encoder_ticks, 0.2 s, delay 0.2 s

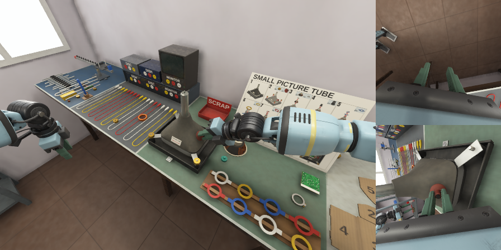R joints 110 38 -104 98 -109 24 87, 594 -66 104, 43 62 -66, -12 -68 -72, 16. L joints 113 60 -103 73 -87 73 -48, 548 487 61, 0 1 -100, 88 48 0, 42. Torso joints 405. Base. Head 0 44. Camera 193 -2 554, 72 0 -70, -1 -100 0
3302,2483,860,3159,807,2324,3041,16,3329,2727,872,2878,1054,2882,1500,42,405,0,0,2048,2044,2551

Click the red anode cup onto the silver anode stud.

3292,2460,859,3131,807,2320,3039,6,3327,2721,873,2866,1058,2882,1493,42,404,0,0,2048,2044,2551
